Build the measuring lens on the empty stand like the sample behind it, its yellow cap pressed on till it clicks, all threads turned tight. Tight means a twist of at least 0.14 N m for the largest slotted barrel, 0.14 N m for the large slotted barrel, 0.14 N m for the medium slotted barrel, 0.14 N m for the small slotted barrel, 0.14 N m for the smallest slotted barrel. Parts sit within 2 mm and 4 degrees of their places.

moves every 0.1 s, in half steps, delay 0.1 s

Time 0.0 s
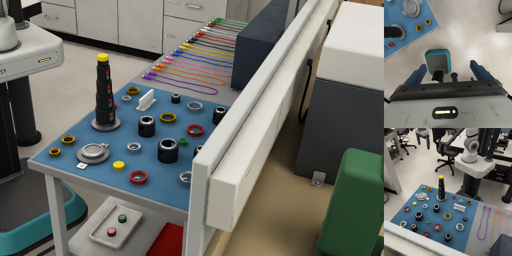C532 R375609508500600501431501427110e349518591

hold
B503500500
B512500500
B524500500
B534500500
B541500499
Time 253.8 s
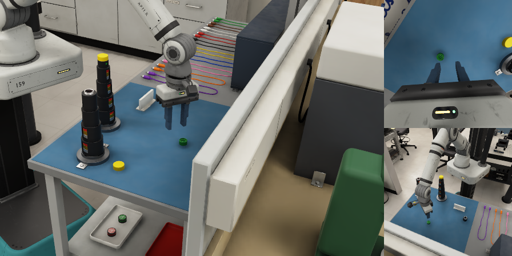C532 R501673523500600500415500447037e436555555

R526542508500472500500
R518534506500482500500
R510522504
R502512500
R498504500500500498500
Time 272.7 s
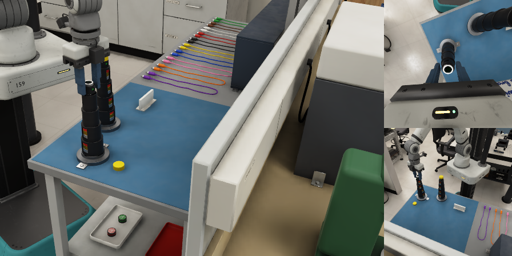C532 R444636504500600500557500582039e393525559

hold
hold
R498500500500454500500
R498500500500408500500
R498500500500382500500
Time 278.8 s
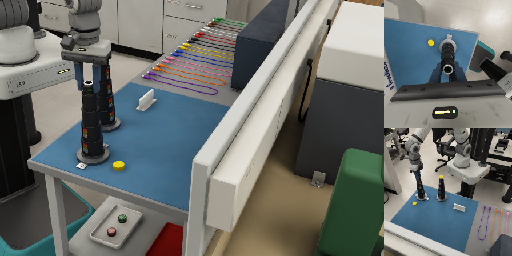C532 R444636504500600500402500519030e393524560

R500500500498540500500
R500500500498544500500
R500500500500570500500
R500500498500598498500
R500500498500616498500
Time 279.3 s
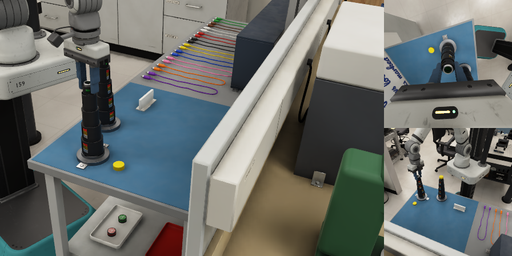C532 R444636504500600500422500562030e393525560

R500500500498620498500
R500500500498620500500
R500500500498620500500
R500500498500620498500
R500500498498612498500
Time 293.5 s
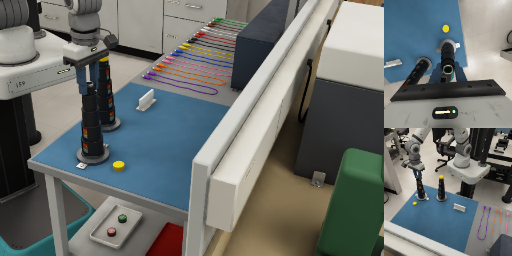C532 R444637504500600500440500420030e393525560

R500500498498614498500
R500500500498614500500
R500498500500614500500
R500498498500612498500
R500498498500600498500
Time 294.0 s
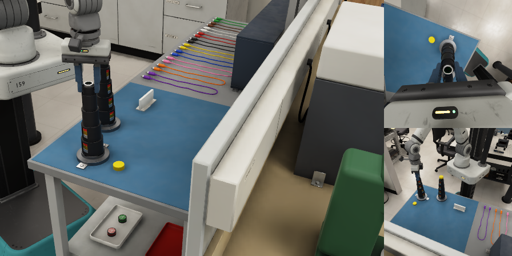C532 R444637504500600500400500506030e393525560

R500500500500584498500
R500500498500564500500
R500498498498548500500
R500500500500530500500
R500500502500516498500
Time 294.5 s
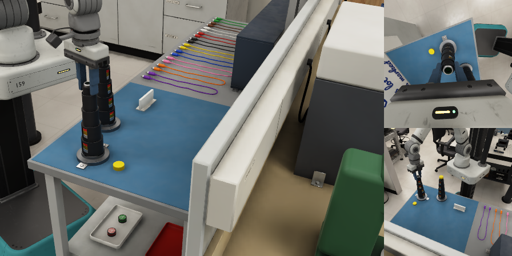C532 R444637504500600500419500559031e393525559

R500500500500508498500
R500500500500506500500
R500500500500506500500
hold
hold
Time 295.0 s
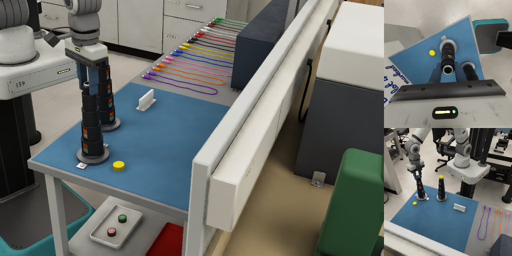C532 R444637504500600500425500566030e393525559

R500500500500502500500
hold
hold
R500500500500514500500
R500500500500526500500
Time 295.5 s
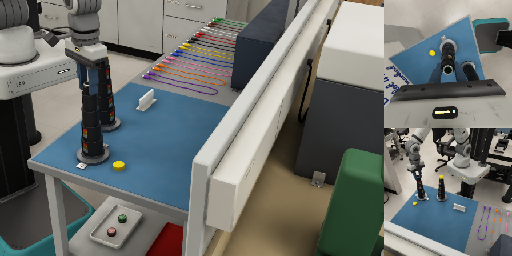C532 R444637504500600500426500567030e393525560

R500500500500530500500
R502498500500526500500
R502498500500518500500
hold
hold
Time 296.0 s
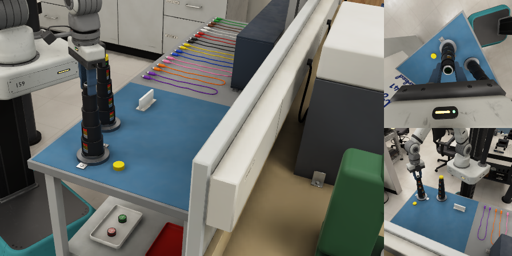C532 R444637504499600500441499580030e393525559

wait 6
R502498500498502498510
hold
hold
R502500500500500500500
hold
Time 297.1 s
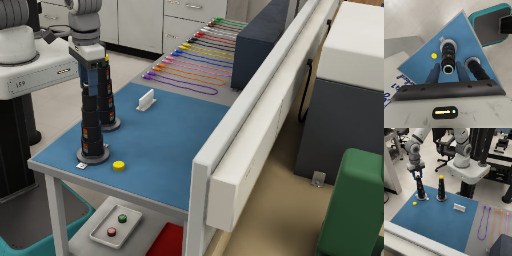C532 R444637504500600500441500581040e393525560

hold
R498490500500498500503
R498476500500494500500
R500462498500484500500
R500454494500472500500
R502458484500464500500
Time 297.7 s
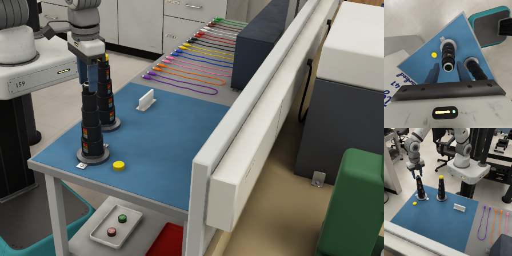C532 R444633504500600500437500578043e392524561

R506470472500462500500
R510488464500462500500
R514502464500462500500
R516512468500462502500
R518518474500462502500
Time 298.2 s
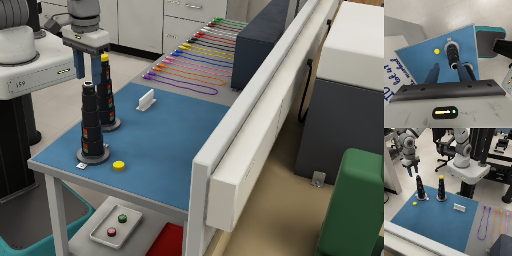C532 R446627497500600500416500554043e392525559

R520524478500460500500
R522526482500460500500
R520528488500462500500
R520530490500462500500
R518532492500462500500
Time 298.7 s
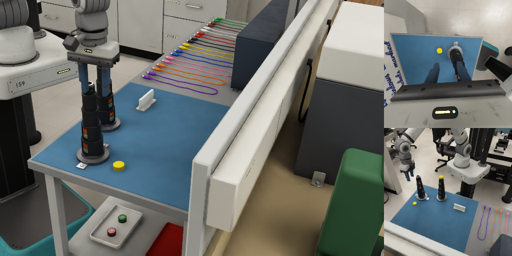C532 R451633492500600500403500522043e398529553

R518534494500462500500
R518536496500462500500
R518538498500462500500
R518540500500462500500
R518542502500462500500
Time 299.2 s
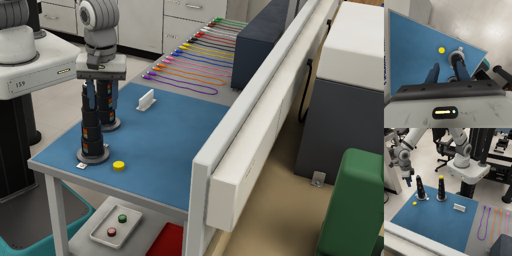C532 R456642491500600500401500489043e403534548

R518550502500466500500
R518562502500472500500
R520580502500482498500
R520596504500490498500
R516604506
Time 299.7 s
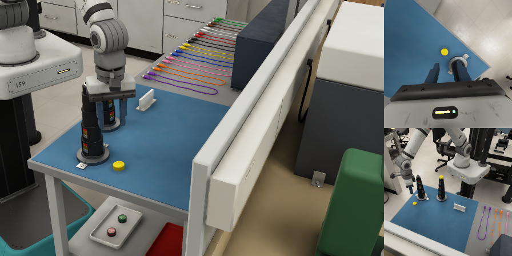C532 R460654491500600500407500464043e410540543

R512600506
R508584504
R504562502
R502540500
R500526500
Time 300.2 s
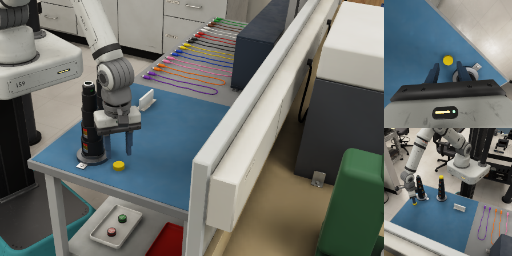C532 R464679492500600500408500462043e419552536

R498514500
R498506500
hold
hold
hold
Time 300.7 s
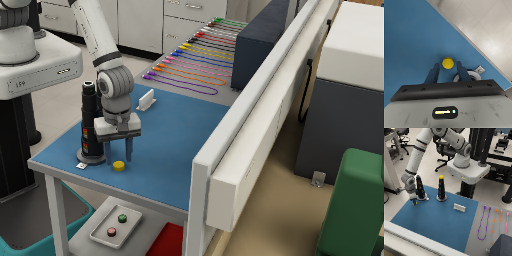C532 R463683492500600500408500462043e420554535

hold
R500510500
R500522500
R500526500
R500520502
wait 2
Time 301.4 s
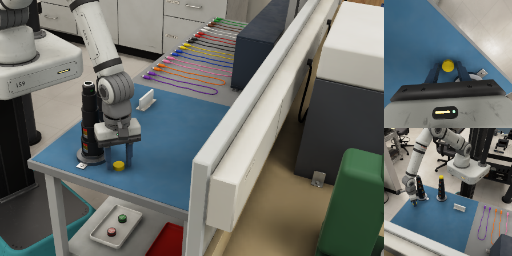C532 R463687492500600500408500462043e421557534

R500500500
R498500500500500500475
hold
hold
hold
hold
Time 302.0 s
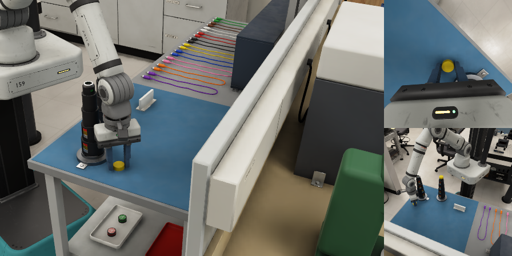C532 R463687492500600500408500462030e421557534

hold
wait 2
R500484500
R500464500
R496434498
R492412498
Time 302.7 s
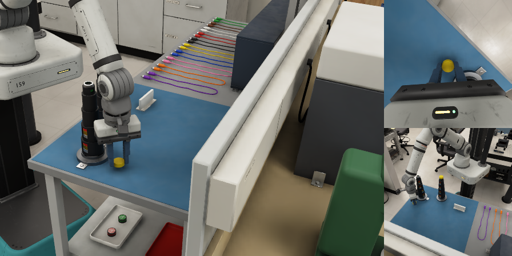C532 R463683492500600500408500462029e420555535

R486396494
R482390496500500502500
R474386496
R470386498
R464388500
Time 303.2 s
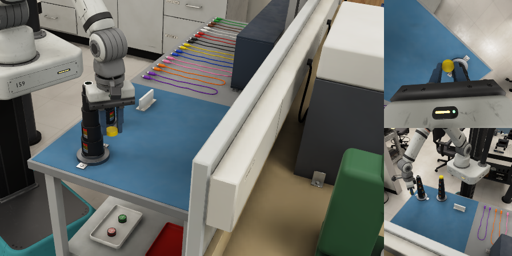C532 R459656491500600500408500462029e410541543

R460392506
R456396516
R454402528
R458420544
R466444556
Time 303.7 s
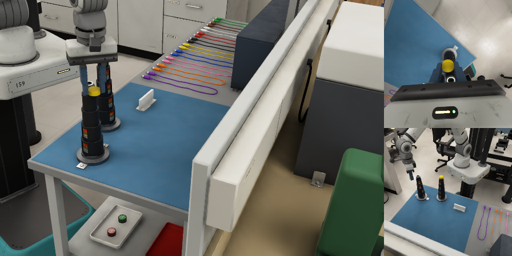C532 R448630495500600500408500462029e396528554

R480476552
R490500538
R498512520
R500514508
hold
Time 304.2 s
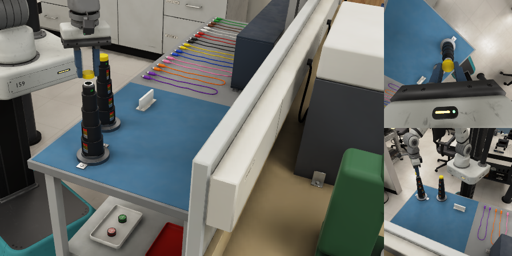C532 R444627504500600500408500462029e389522564

hold
hold
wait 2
R500510500
R500518500
R500522500
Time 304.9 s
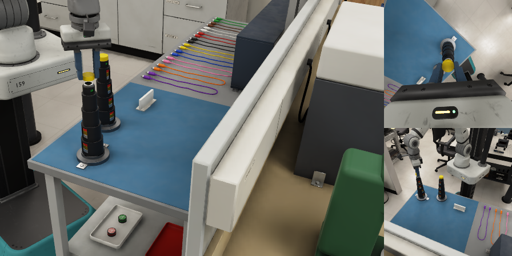C532 R444628504500600500408500462029e390523563

R502516498
R500512500
R500508500
R500508500
hold
hold
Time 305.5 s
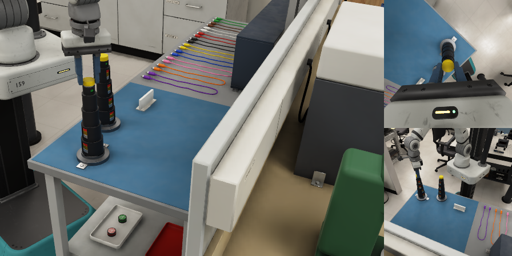C532 R444631504499600500408499462029e391523562

R500504500
R500500500
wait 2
R500500502
R500504502
hold
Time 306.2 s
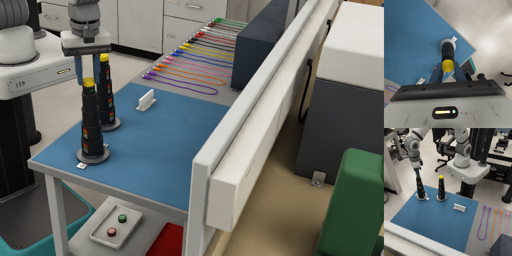C532 R444632504500600500408500462029e391523562

R500504500
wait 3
R500504500
R500508500
R500510500
R500512500
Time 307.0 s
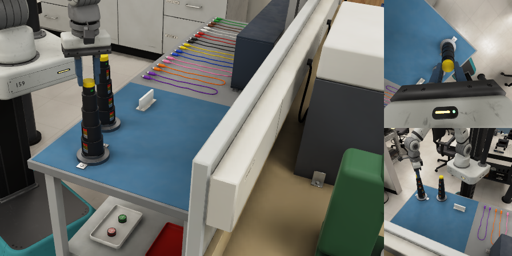C532 R444632504500600500408500462029e391523561

R500516500500500500500
R500518500
hold
R500516502
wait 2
R500510500
R500504500
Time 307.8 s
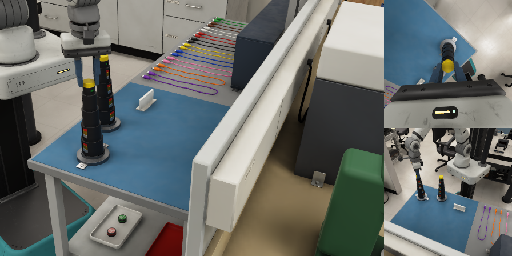C532 R444633504500600499408500462029e391524561

R500500500
R500498500
hold
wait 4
R500500502500500500511
hold
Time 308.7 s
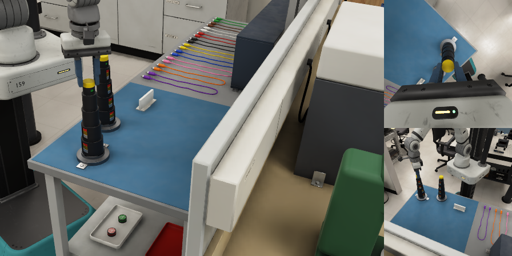C532 R444633504500600500408500462029e391523561

hold
hold
R500498500500500502520
R500486500
R498472500
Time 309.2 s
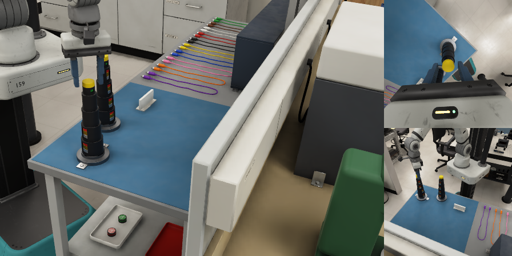C532 R444632504500600500408500462053e391523562

R496450502
R492436508
R482432520
R470440534
R460456548
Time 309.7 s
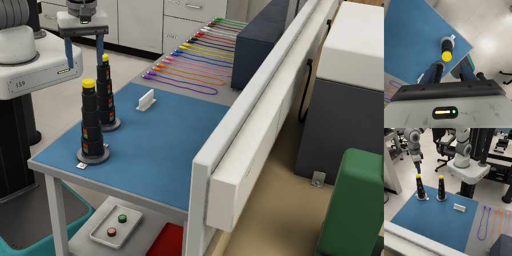C532 R442619507500600500408500462060e386520567

R456472552
R462488546
R472494532
R486498516
hold
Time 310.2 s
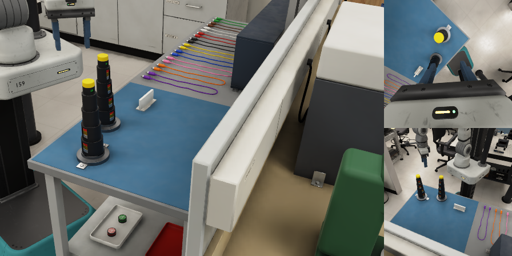C532 R432614517500600500408500462060e376516578

hold
hold
R500500500
hold
hold
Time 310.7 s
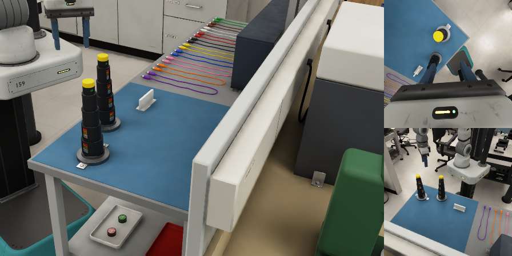C532 R432614517500600500408500462060e375516579

hold
hold
hold
hold
hold
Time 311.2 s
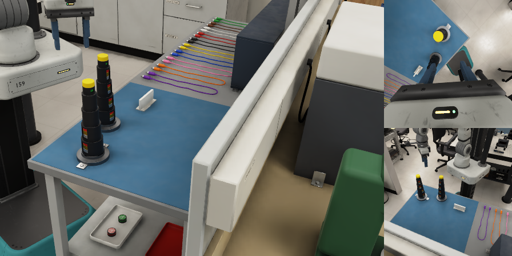C532 R432614517500600500408500462060e375516579

done
